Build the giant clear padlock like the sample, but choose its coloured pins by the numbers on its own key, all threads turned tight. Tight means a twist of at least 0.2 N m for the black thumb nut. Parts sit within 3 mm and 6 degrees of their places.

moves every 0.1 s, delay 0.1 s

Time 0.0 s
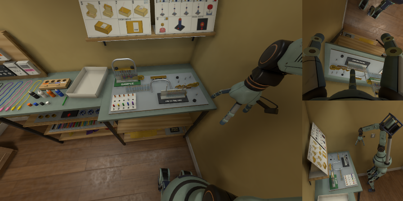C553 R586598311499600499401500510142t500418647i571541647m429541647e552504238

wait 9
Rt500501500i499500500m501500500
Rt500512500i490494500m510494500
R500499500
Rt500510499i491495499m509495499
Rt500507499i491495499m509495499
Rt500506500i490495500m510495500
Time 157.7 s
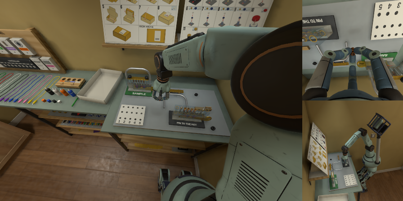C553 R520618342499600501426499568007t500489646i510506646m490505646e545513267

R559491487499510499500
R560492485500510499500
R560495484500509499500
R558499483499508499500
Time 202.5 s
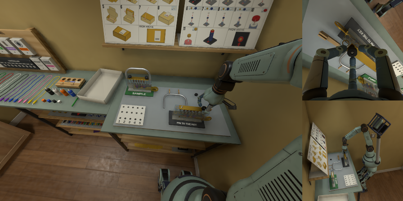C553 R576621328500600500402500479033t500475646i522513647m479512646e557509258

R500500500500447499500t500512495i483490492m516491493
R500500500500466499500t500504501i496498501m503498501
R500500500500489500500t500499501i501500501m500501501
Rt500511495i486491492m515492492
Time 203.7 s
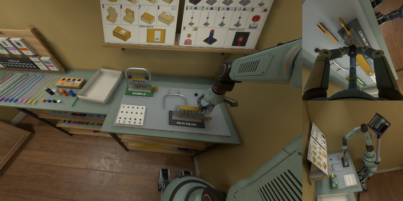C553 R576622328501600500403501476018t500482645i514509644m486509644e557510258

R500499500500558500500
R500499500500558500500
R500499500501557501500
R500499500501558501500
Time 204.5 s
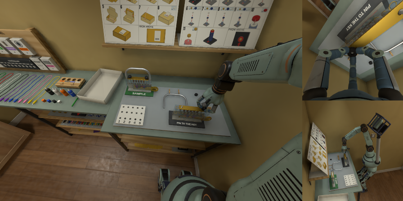C553 R576622328500600499494501600018t500482645i514510644m486509644e557510259

R499499499501558501500
R499499499501551501500i470478473m531479474
R499499500500540500500
R499499500500533500500
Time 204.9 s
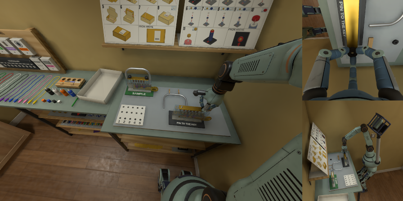C553 R576622328500600499572501569018t500482644i514509644m486510644e557510259

R499499500500531500500
R499499500500530500500m530478474
R499499500501530500500
R499499500501530500500
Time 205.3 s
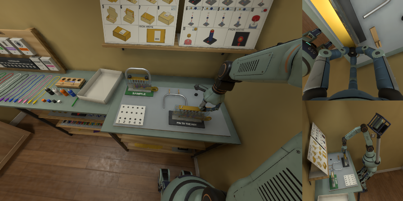C553 R576622328500600499593500535018t500482644i515508644m487510644e557510259

R499499500500529500500i468480472m528476474
R499499501500530500500
R499499501500531500500
R499499501501526500500
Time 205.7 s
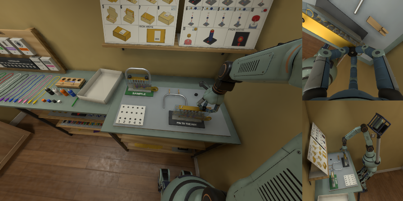C553 R576622328500600499600500491019t500482645i516507644m488511644e557510259

R499499501501518500500i465483472m525474475
R499499502500512500500
R500499502500510500500i463485472m523472476
R500499503500511500500
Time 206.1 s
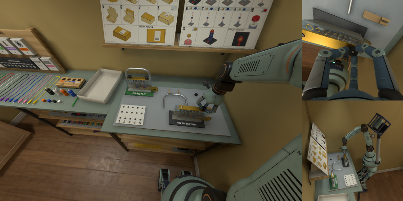C553 R576622327500600499594500467019t500482644i519505645m490512643e557510259

R500500501500498500500i462486471m523472475
hold
hold
Rt501527483i462486471m525478477
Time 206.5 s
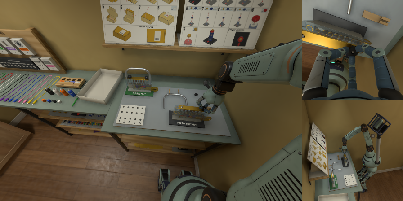C553 R576622327500600500594500467018t500482644i518506645m487506643e557510258

hold
R500500501500501500500
R500500501500504500500
R500500500500506500500t501527483i461486470m526480477
R500500500500505500500
hold
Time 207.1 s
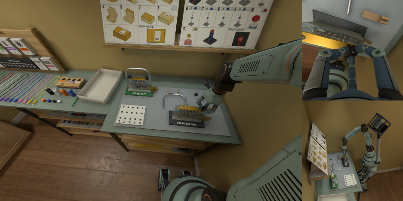C553 R576622327500600500593500464018t500482644i518506645m487506643e557510258

Rt501527482
Rt501527482i461487470
Rt501519490i473488483m518486487
Rt500504498i492497497m505496497
Rt500498500i501500500m499500500
Rt500497500i501501500m497501500
R500501501m498500500
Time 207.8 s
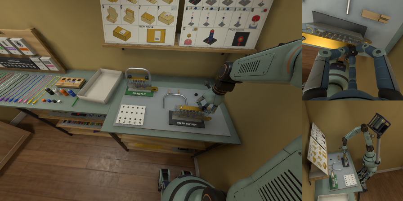C553 R576622327500600500593500462022t500480645i521506645m486507644e557510258

R500501501
R500498500t500499500i501502500m498500500
R500492500
R503489503500498500500t500499500i501501500
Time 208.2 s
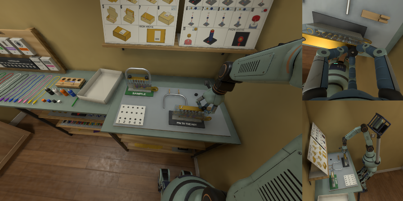C553 R576622327500600500592500462025t500478645i521507645m484508644e557510258

R509493510500495500500t500499501i501502501m497503501
R515500521500490500500t500497501i501503501m496504502
R519511535499481500500t500497501i501504501m496504502
R521520546500472500500t500497501m497503502
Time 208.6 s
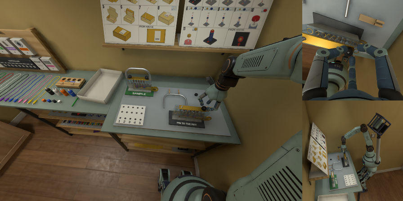C553 R579619332500600500595500470030t500477645i522510646m481510645e559511261

R519527552500466500500m498502501
R516531553501462499500
R513534554501459499500i501501500m499501500
R511535554501458499500
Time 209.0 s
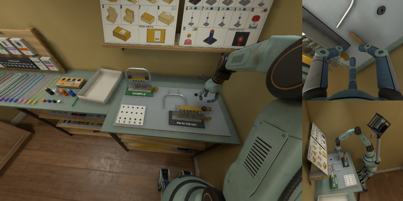C553 R588630353500600499598501518035t500474646i522512646m478513647e565523282

R509535552501462500500
R508534549502468500500
R506530543502475500500
R503523531501484499500
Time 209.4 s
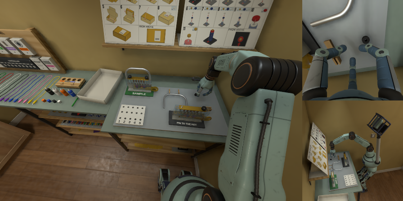C553 R592647379500600499570501571037t500474646i523513646m477513647e571550305

R501518517501492499500
R500512508501497500500
R500505503501499500500
hold
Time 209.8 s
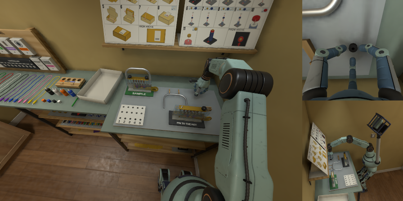C553 R593653385500600499562501579037t500474646i523513646m477513647e572557308

hold
hold
hold
R500506500
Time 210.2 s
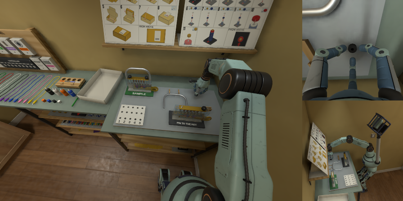C553 R593653386500600500561500579037t500474646i523513646m477513647e572557308

R501511500t500504500i495498500m504497500
R501512500i492495500
R500511500t500504500i496498500m504497500
R500507500t500504500i496498500m504498500
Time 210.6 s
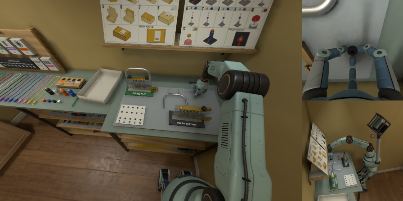C553 R593658386500600500561500579027t500478646i518510646m481511647e572559309

Rt500504500i497498500m504498500
Rt500501500i499499500m501499500
Rt500506497i492495496m508495496
Rt500512494i484491491m516491491
Rt500515492i480489488m520489488
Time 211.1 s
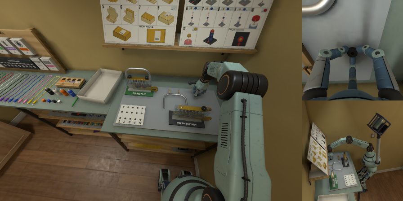C553 R593659386500600500561500579022t500481646i516509646m484509646e572559310

R500499500500499500500t500514493i482489489
R499492499500497500500m518490489
R498483497500493500500
R493473490500481500500m517489490
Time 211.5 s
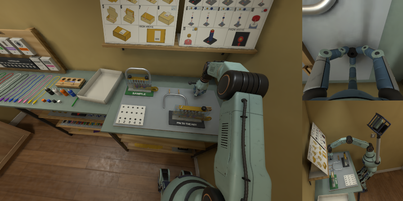C553 R593656385500600500558500581020t500481645i515509646m485509645e572557308

R488467482500469500500
R484465477500459500500
R483467474499454499500
R482471475499452499500
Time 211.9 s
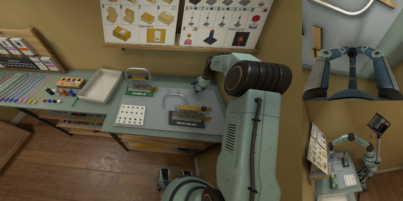C553 R588644379500600501520499598020t500481645i515509646m485509645e569545302

R482475477499452500500
R482477477499451500500
R482479477499452500500
R481480478499452499500
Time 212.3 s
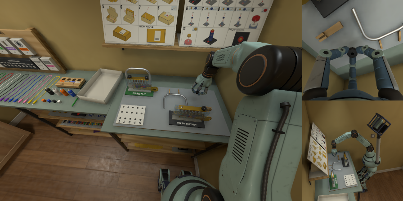C553 R581632368500600501449499586020t500481645i515509646m485509645e564531291

R481482478499452499500
R480483478499452500500
R479484477499451500500
R478485477499452500500
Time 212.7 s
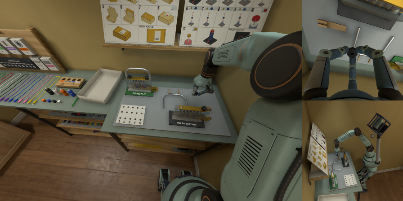C553 R571623357500600501402500520020t500481645i515509646m485509645e558520278

R477486477499452500500
R475488476500452500500
R473489475500452500500
R470491473499452500500i484488489
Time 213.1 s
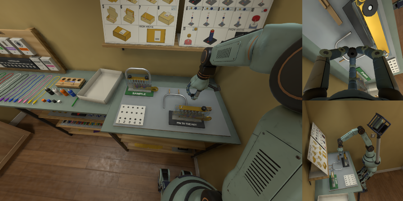C553 R560617346500600501414500449020t500481645i515509646m485509645e554513267

R467494472499453500500
R467497473499459500500
R470500477500467500500
R479504485500479500500
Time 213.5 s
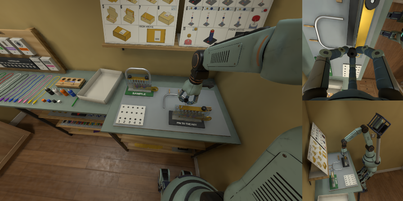C553 R548615336500600500457500410020t500481646i515508645m485509645e552510260

R489506492499490500500
R496504498
hold
R500500500
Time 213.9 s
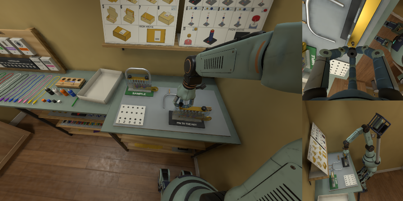C553 R542617331500600500478500403020t500481646i515508645m485509645e551509257

hold
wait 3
R501501500
R503502500
R505503501i484488490m516489490
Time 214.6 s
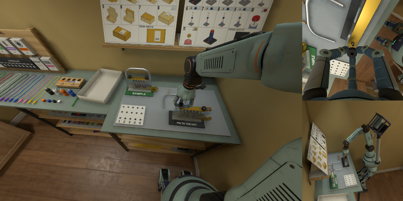C553 R542617331500600500477500403020t500481646i515508645m485509645e551509257

R505503501
R505503500
R504503500
R503503500
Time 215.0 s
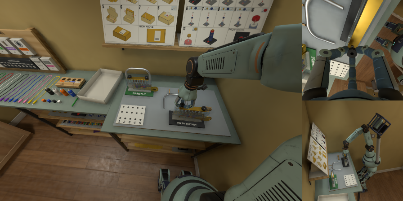C553 R544618331500600500477500403020t500481646i515508645m484508645e551509258

R502504500
R501505500
R500505500
R500504500
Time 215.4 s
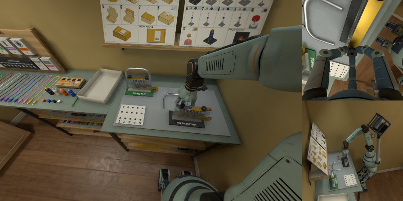C553 R545620331500600500477500403020t500481646i515508645m484508645e551510259

R500504500
R500504500
R500500500
Rt500515493i485488491
hold
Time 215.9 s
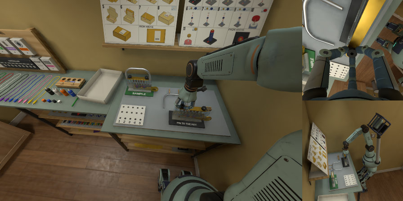C553 R545621331500600500477500403020t500481646i515508645m484508645e551510259

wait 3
R500500500501524500500
R500500500501549501500t500520489i479484485m521486486
R500501500500558501500t500521489i478484484m522485485
R500501501500559501500m523485485
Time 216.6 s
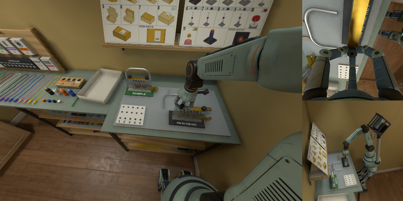C553 R545621331500600501445500417020t500481646i515508645m485508645e551510259

R500500501500558500500
R500500500500557500500
R500501501500558501500
R500500501500558501500
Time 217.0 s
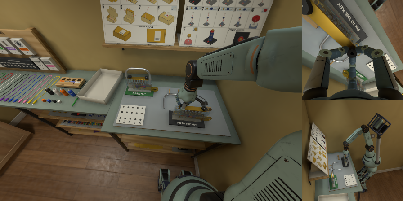C553 R544621331501600500400501490019t500481646i515507645m485508645e551510259

R500500500500559501500
R500501500500559501500
R500500500500557501500
R500500500500558500500m521484485
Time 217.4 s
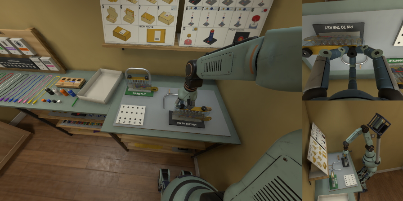C553 R544621332500600500429500571019t500481646i515507645m485509645e551510260

R500501500500559500500
R500500500500559501500
R500500500500559501500
R500501500500557500500
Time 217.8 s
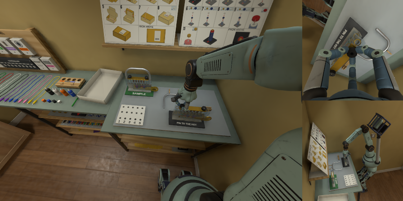C553 R545621332500600499521501598019t500481646i515508645m485508645e551510260

R500500500501557500500
R500500500501559501500
R500501500501558501500
R500500500500558501500
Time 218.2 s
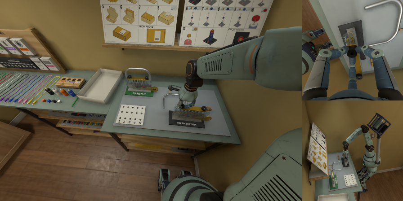C553 R545621332500600500589500546019t500481646i515508645m485508645e551510260

R500500500500558500500
R500501500500559500500
R499500500500559500500
R500500500501558501500
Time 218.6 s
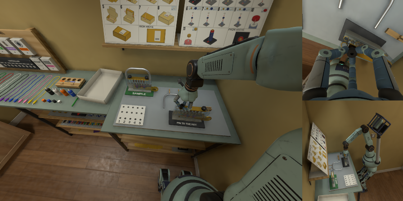C553 R545621332500600499592500461019t500481646i515508645m485508645e551510260

R500501500501558500500
R499500500500554500500t500517491i483488489m517487489
R499499501500532500500t500506497i494496497m506495497
R500499501500506500500t500499500i501500500m499501500
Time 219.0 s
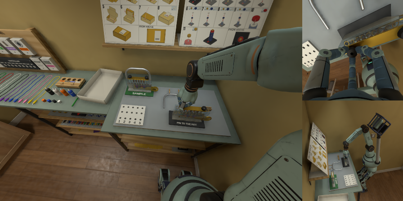C553 R545621331500600500536500407020t500481646i515508645m485508645e551510259

R500498502500476500500t500497500i502501500m498501500
R499498502500453500500t500497500i503501500m498501500
R499498501500442500500
R500499500500441499500
